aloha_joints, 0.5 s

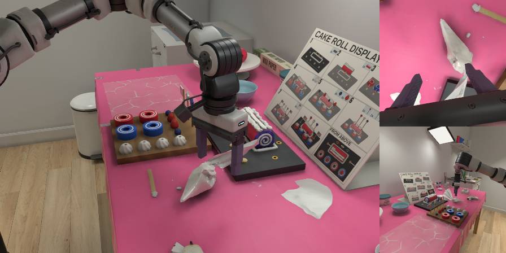R joints -32 108 102 107 -104 -73 -100, 695 -169 851, 1 0 -100, -47 88 0, 84. Torso joints 581. Base. Camera 455 -801 1280, 24 86 -46, 96 -28 -1
[-0.552, 1.891, 1.780, 1.872, -1.821, -1.281, -1.745, 0.76, 0.581, 0.000, 0.000, 0.000]

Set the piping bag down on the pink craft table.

[-0.534, 1.891, 1.792, 1.887, -1.812, -1.267, -1.880, 0.76, 0.581, 0.000, 0.000, 0.001]
